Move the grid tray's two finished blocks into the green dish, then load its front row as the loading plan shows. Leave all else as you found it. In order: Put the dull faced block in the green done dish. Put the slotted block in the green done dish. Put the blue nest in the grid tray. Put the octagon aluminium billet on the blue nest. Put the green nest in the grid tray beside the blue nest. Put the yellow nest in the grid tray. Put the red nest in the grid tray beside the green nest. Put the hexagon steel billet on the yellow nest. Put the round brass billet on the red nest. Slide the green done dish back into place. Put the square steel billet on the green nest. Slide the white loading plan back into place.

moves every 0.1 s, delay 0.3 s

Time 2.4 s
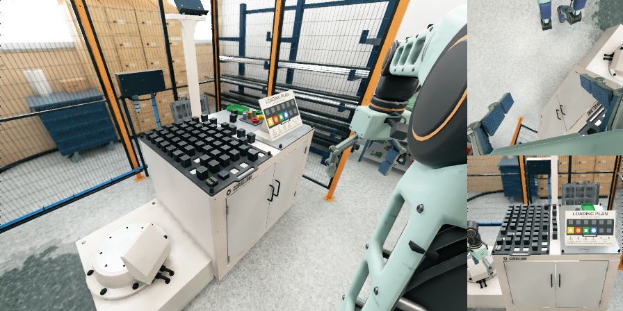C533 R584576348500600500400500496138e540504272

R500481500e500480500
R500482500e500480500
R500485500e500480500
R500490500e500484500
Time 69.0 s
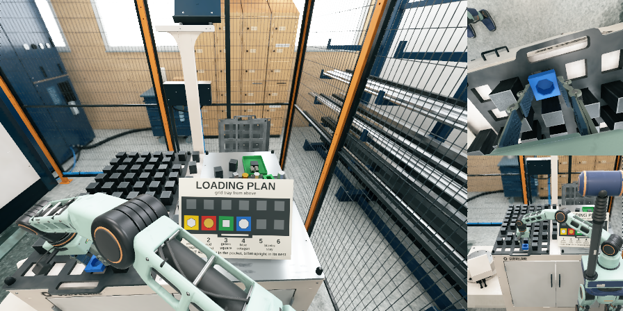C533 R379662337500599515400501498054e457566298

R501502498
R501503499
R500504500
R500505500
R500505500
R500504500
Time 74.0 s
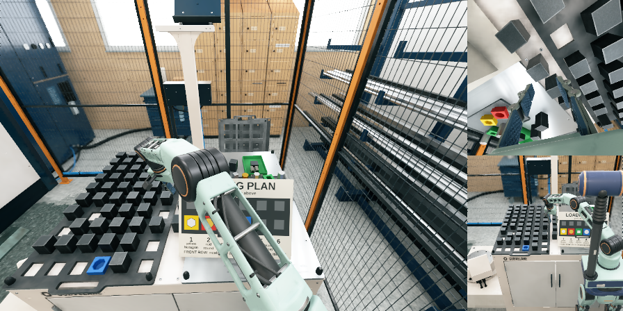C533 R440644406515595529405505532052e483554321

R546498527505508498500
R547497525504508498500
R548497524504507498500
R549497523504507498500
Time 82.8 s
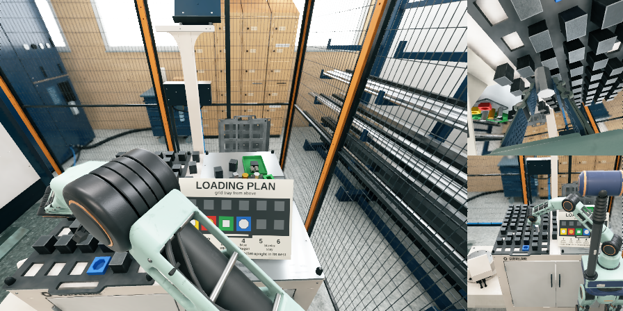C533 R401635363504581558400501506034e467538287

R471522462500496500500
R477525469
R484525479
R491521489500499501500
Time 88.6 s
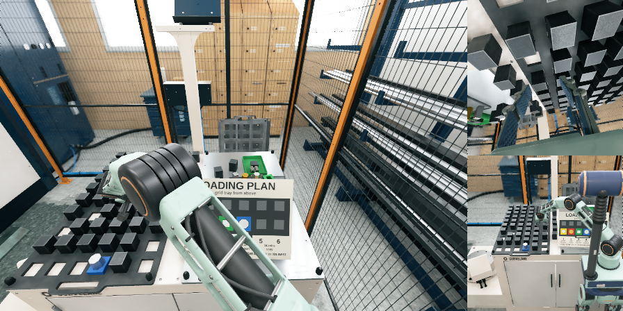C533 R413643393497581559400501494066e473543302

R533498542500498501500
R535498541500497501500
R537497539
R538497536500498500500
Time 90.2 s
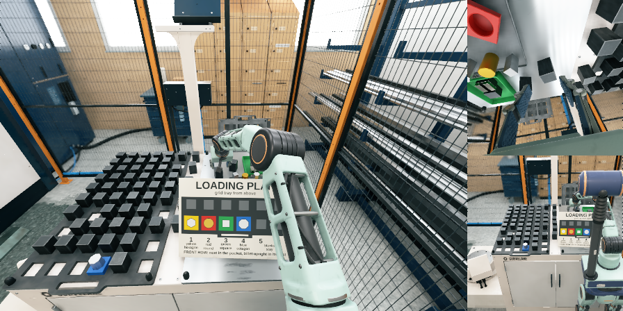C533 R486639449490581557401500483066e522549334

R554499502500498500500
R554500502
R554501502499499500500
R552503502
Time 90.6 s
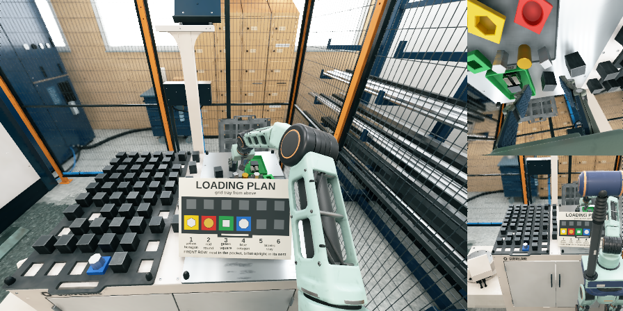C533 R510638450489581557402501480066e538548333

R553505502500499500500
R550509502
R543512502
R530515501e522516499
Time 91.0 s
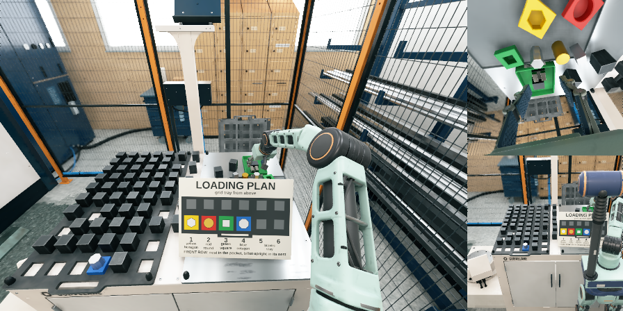C533 R533639451488582556402501479066e554550331

R516514500e515513500
R507510501500500500500e504507501
R501505501
hold
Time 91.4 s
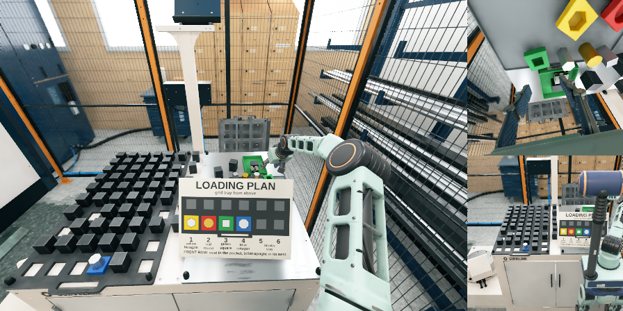C533 R550645451488582556402501478066e566557330

hold
hold
R500504497
R500509496
R501518497
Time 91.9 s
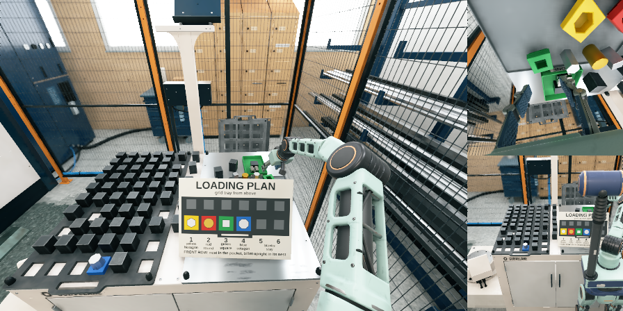C533 R551647452488582556402501478066e567559330

R500526498
R500528499500500501500
R500523500
R500516500
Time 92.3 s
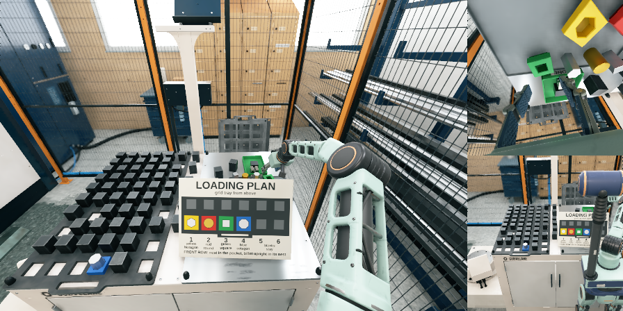C533 R551651450488582556402501478066e567560331

R499511500
R500506500
hold
hold
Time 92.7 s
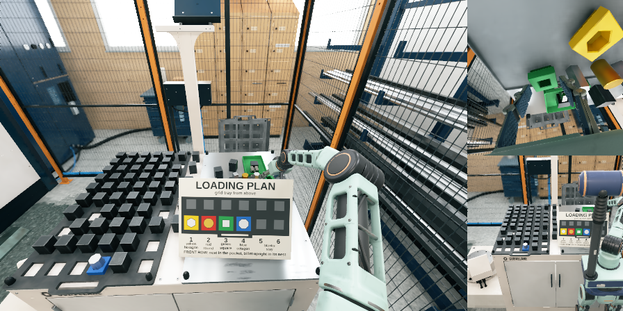C533 R551661450487582556402500478066e568565332

R500499500500500500479
hold
R500500500
hold
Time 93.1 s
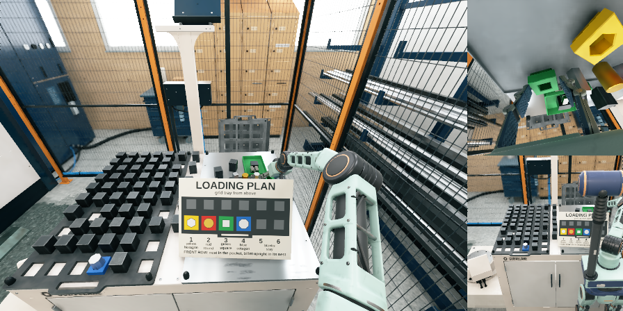C533 R551663450487582556402500478066e568566333

hold
hold
hold
hold
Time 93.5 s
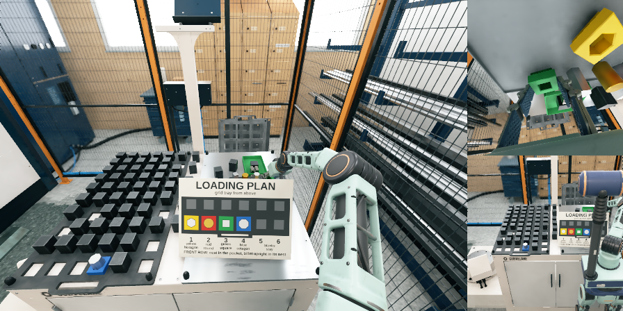C533 R551662450487582556402500478054e568566333

R500495500
R499487500
R498475498
R496465495
R492456489
R487453483499501500500
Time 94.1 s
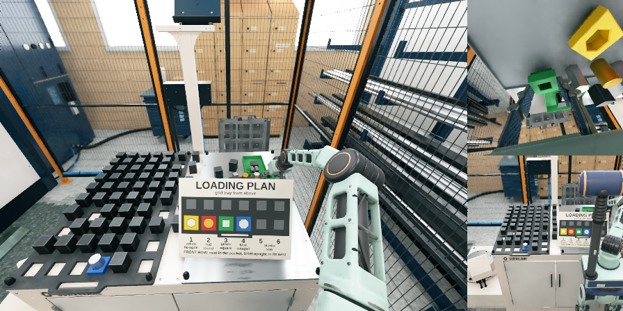C533 R551659450487582556402500478054e568564332

R483453479
R479456476500501500500
R478459473500501500500e489461474
R476461470499501500500e488463473
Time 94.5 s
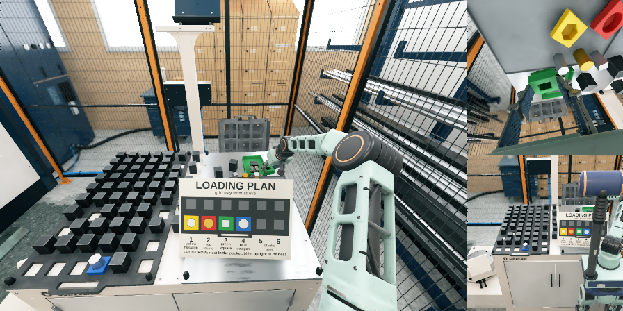C533 R546640444488582557402500479054e566550326

R475463469499501500500e485465472
R473465469
R472467467499501500500
R472467466499502500500
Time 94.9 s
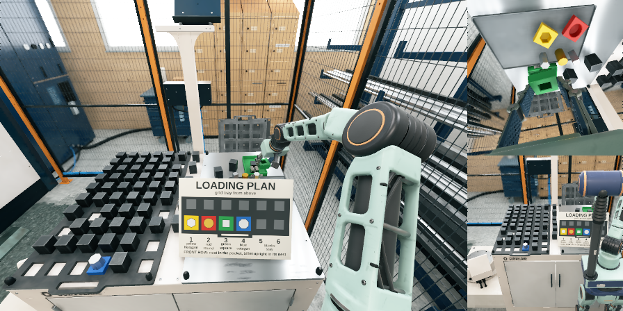C533 R536622432489581557402500481054e560532315

R471468466
R470470465500501500500
R469473464500502500500
R467475464
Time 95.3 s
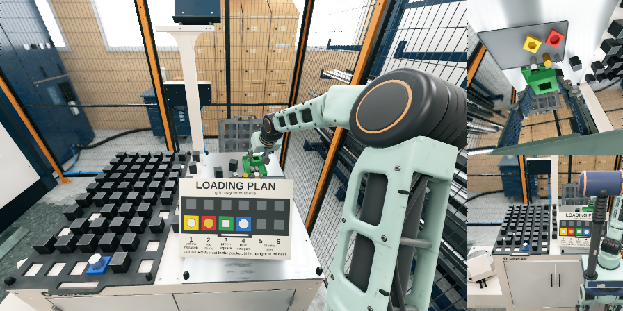C533 R524607418491581557401501483054e551518301

R465478464499501501500
R464482464499502501500
R462487464499502500500
R459490464
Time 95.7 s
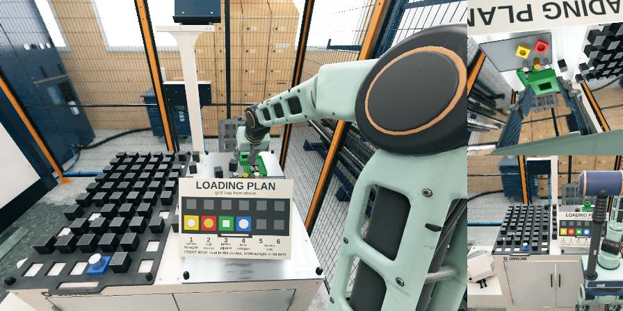C533 R510595402492581558401501485054e541508285

R459495465500501500500
R459500466500502500500
R457505467
R456508468499501500500
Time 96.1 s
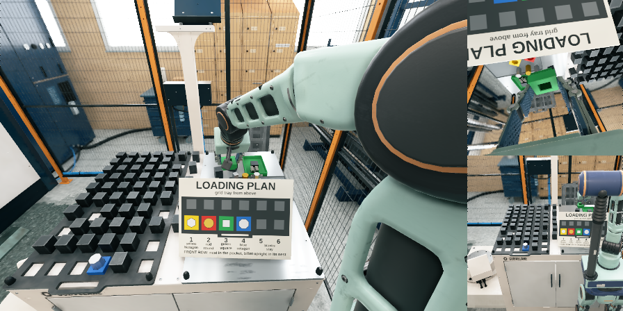C533 R493590386493581558401500488054e532504271

R457512470499502500500
R458517471
R458521473500501501500
R458523474500501501500e493506530
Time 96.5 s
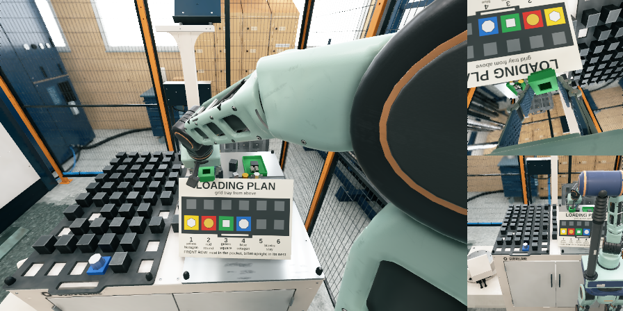C533 R474592372495581558400501491054e527503266

R459526476e488510536
R460527478500502501500
R460528477
R460529477500501500500
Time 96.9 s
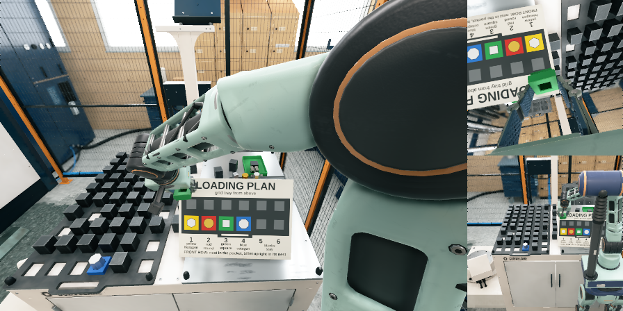C533 R456602360496581558400501493054e525505275

R461530478
R461531479500501501500
R462532479500501501500
R463533479e461527519
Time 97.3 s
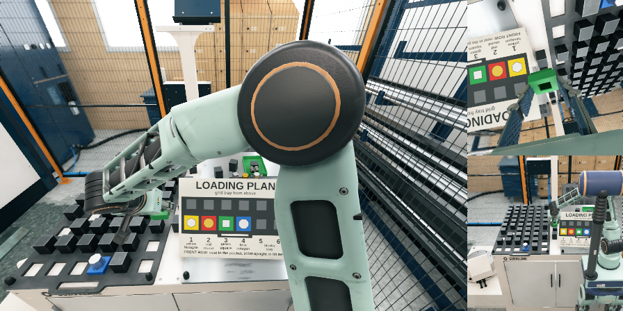C533 R438615351498581559400501495054e514511290

R465534480500500500500e461529515
R467536481e461531510
R473535484500500501500
R480532488
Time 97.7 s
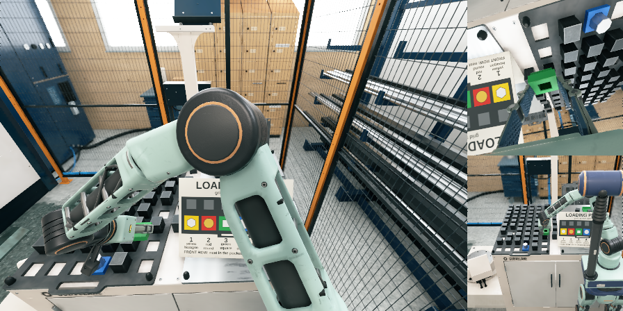C533 R421629342499581559400501497054e497522299

R490523494
R497515498
R500507500
hold
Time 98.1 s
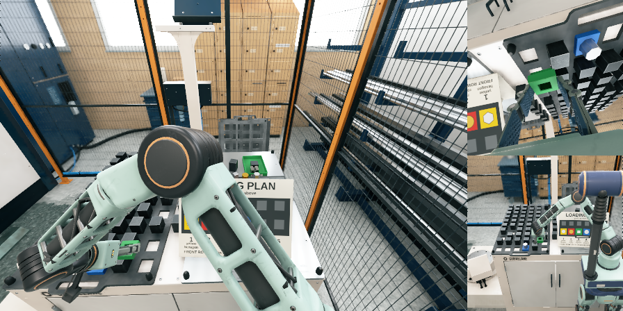C533 R410644336499581559400500497054e482534303

hold
hold
B500503500
B500508500
R500500500500501499500 B500513500
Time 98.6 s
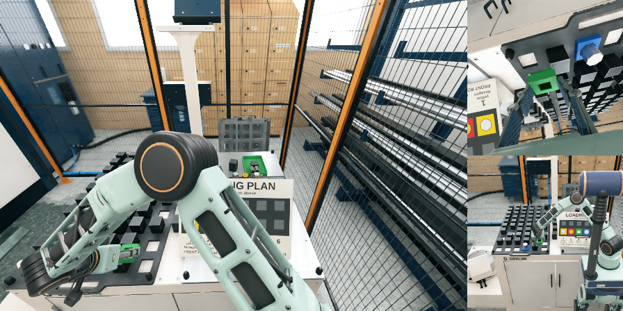C533 R410647336498581559400500497054e480536303

B501518500
B501523500
R499500500 B501527500
B501530500
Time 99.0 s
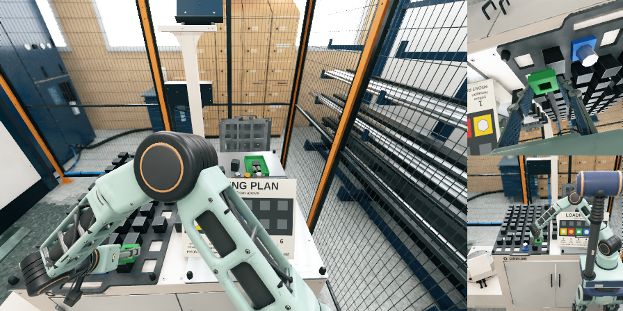C533 R410647336499581558400500498054e481536303

B501532500
B501534500
B501536500
B501536500
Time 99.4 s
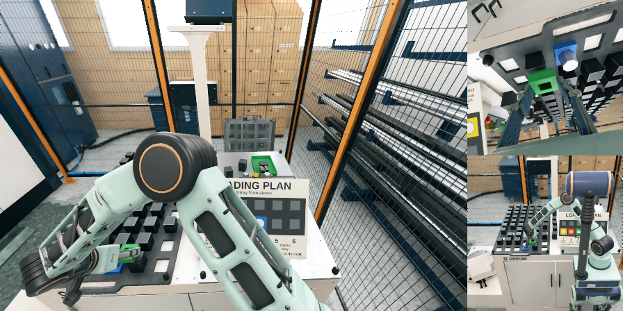C533 R410647335499581559400501498054e481536303

B501535500
B501533500
B501531500
B501529500
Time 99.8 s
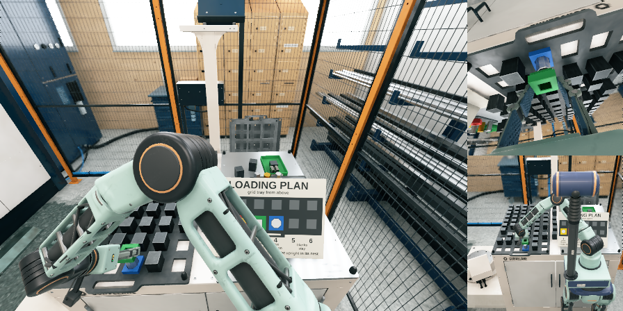C533 R410647335499581559400501498054e482536303

B501525500
B501521500
B501516500
B501511500
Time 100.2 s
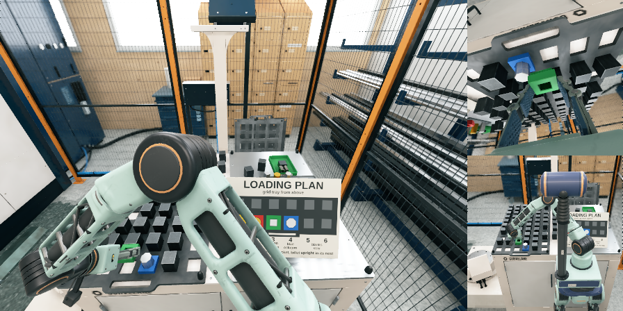C533 R410647335499581559400501498054e481536303

hold
hold
hold
hold
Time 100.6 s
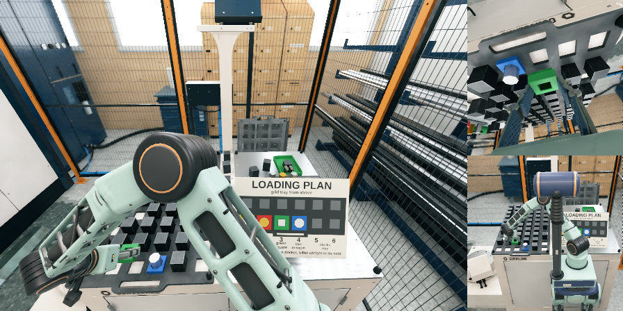C533 R410647335499581559400501498054e480536303

hold
R500504500
R500509499
R500516499
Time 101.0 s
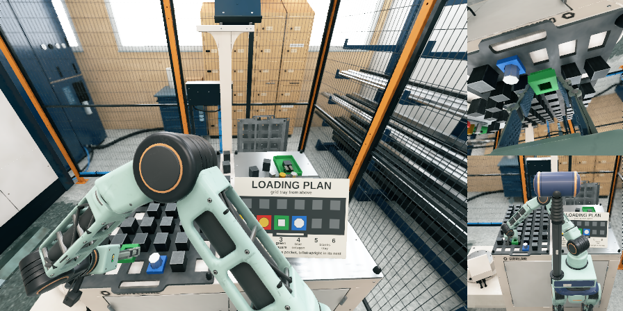C533 R410647335499581559400501498054e480536303

R500522499499500501500
R500522500
R501519500
R500513499
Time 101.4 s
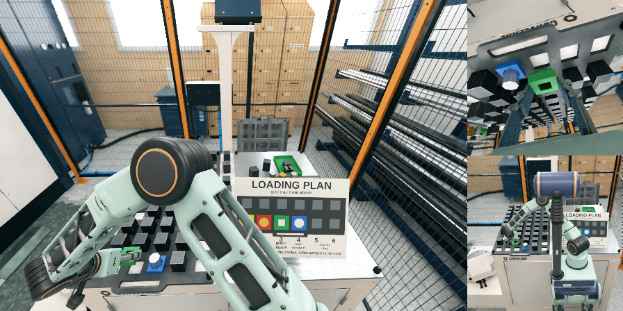C533 R410652335499581558400500498054e478539304

R500509499
R500504500
hold
R500500500
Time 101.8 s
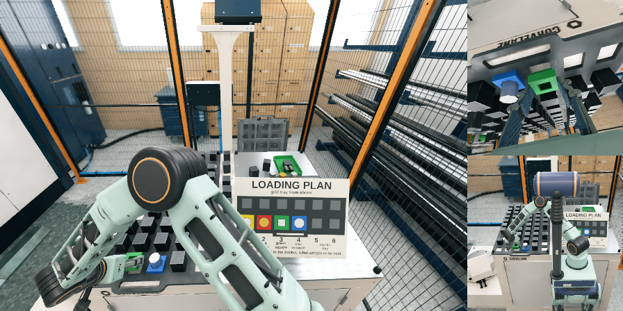C533 R410659335498582558400500498054e475543305

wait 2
R501501500
R502503500
R502504500501500500500
R501504500
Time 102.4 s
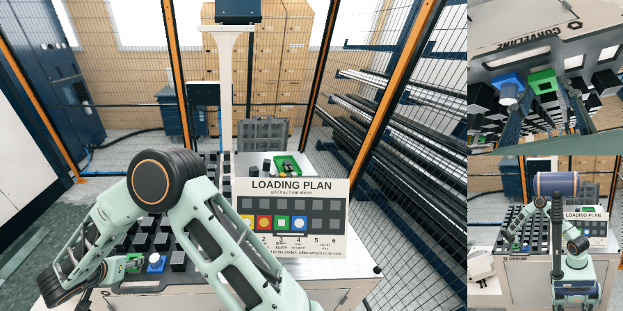C533 R410660335498582558400500498054e474544305

R500504499
R500504499
R500504500
R500504500
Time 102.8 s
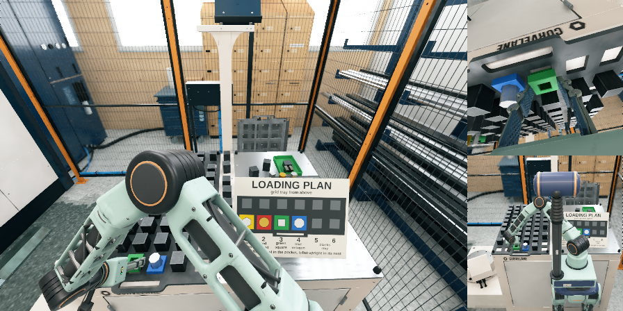C533 R411662335498581559400500498054e474544305

R500504500
R500504500
R500505500
R500505500
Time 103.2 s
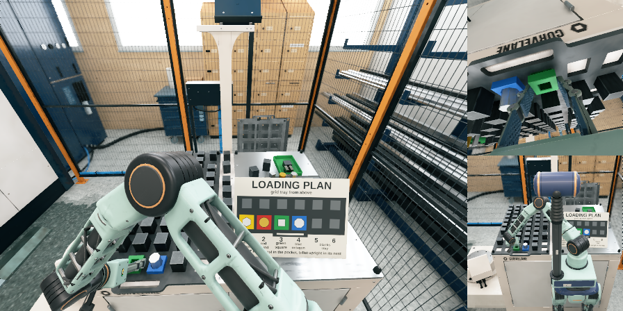C533 R411664335499581558400500498054e473545305

R500505500
R500505500
R500505500500500499500
hold
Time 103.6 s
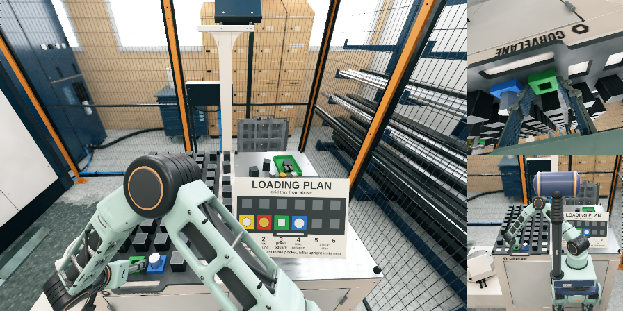C533 R410666335498581559400499498054e472547305

hold
R499501500500500500500
hold
hold
hold
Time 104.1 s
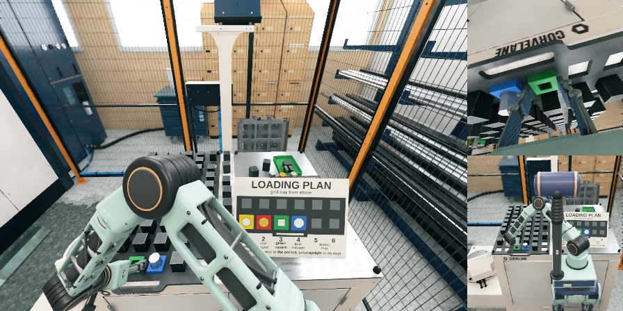C533 R410666335498581559400499498054e471547305

R500500500
hold
hold
hold
R500500500500500500511
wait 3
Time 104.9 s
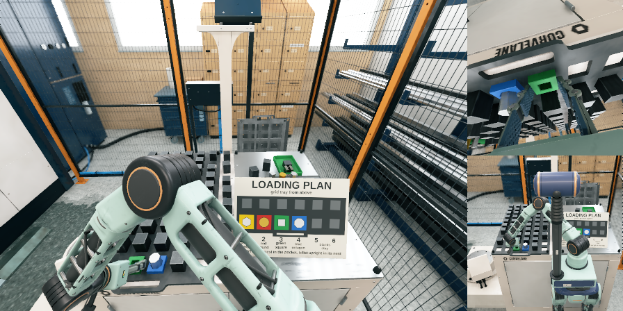C533 R410666335498581559400499498054e472547305

hold
R500497500
R501491500499500499500
R502479501
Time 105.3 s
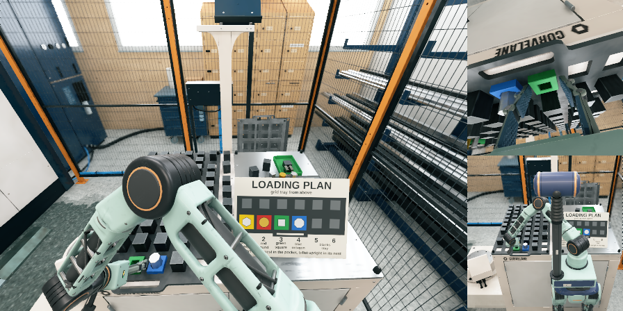C533 R410666335498581559400499498065e472547305

R504469504
R509462509500501500500
R516461517499502500507
R523464526498503500500
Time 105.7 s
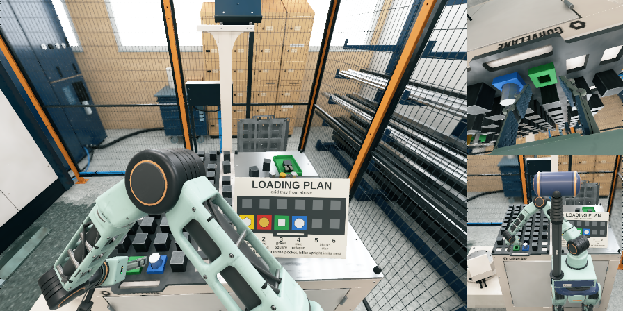C533 R411659335499581558400500498065e474544304

R529470532498503500500e535479506
R532478536498504501500
R535485538498504501500
R536489540498504500500
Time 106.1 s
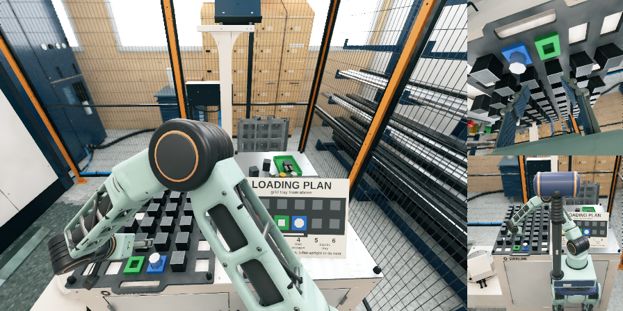C533 R419643344500582557400499501072e485532304

R536493540498505500500
R535496541497505501500
R536498541497505501500e525500512
R537500541497506501500e524503514
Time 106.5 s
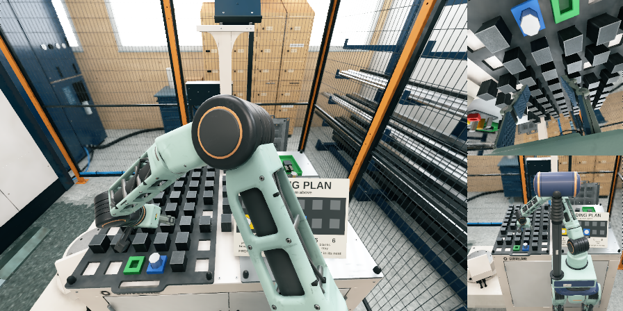C533 R435637361502584554400499507072e500525306

R536502539497506501500e521504513
R537502539498505501500e520505513
R538502539498505501500e521507513
R539502538497506501500e521509514
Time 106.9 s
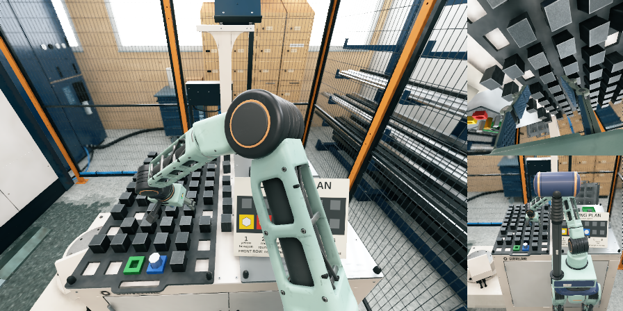C533 R451636379505587550401497515072e511525311

R540502537497506501500
R541502535497506501500
R543502534497506501500
R544502531497506501500
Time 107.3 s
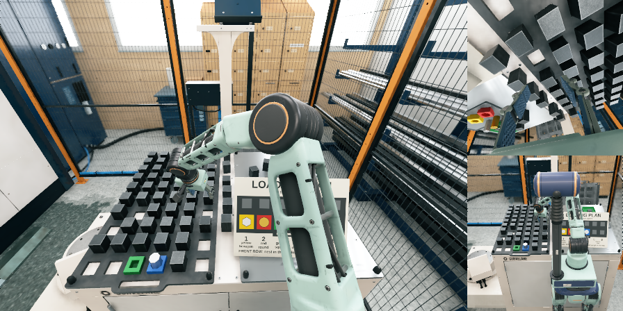C533 R468637395508589545403497523072e520528317

R545502530497506501500e523513512
R546502529497505501500e524514511
R548502527497505500500e523514510
R549502524498506500500
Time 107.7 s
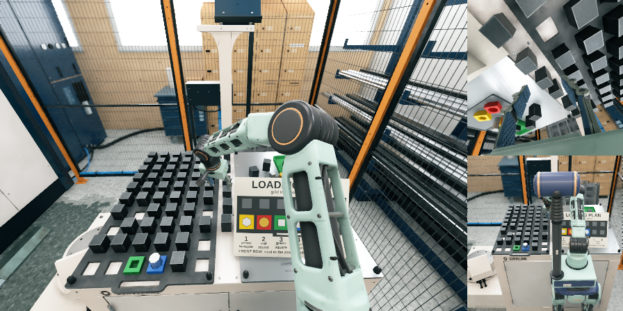C533 R488638410510591539405497532072e529533322

R550502521498506501500
R551502518497505501500
R552501516497505501500
R552501513498505501500e524512503
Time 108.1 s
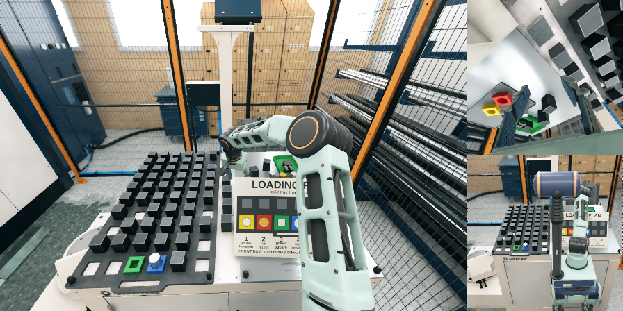C533 R509639421512593534408497540072e540539327

R554501510498505500500e525511501
R554502507498504500500e523511500
R554502506498504501500e522511500
R554504506498504501500e521513500
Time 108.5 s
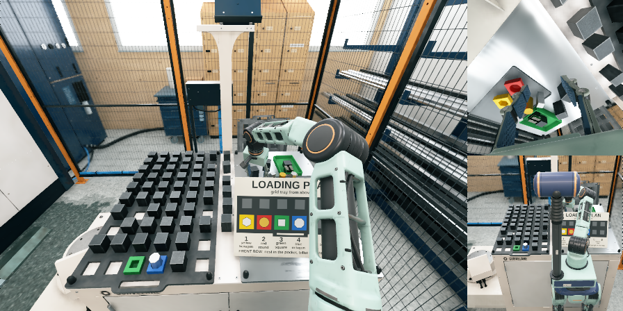C533 R532639427513595529412498547072e550544329

R554504506498504500500e519515501
R554506506498504500500e518518502
R551508506499503500500e517519503
R544511505
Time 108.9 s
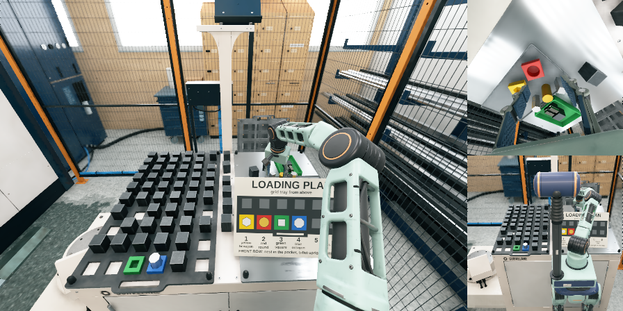C533 R556641430513596525415498552072e560550329

R534512504
R519511502
R508510501
hold
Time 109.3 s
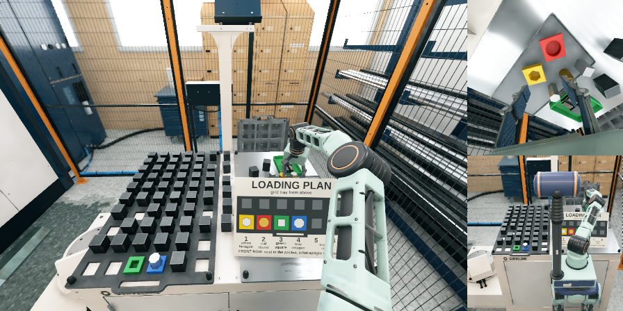C533 R577645432513597522417499555072e567558330

hold
R499500500
hold
hold
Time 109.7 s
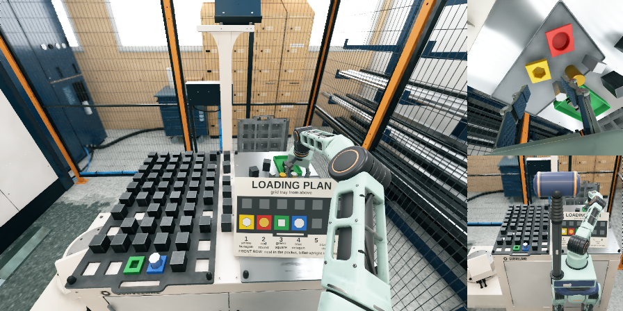C533 R580648432514596523417499555072e569562330

R502501497
R504503494499501500500
R504507494
R502512496
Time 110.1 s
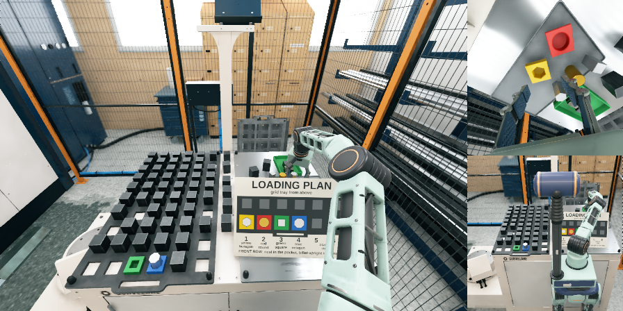C533 R580648432514596523417499555072e569561330

R502519497
R501523499
R500522500
R499517500
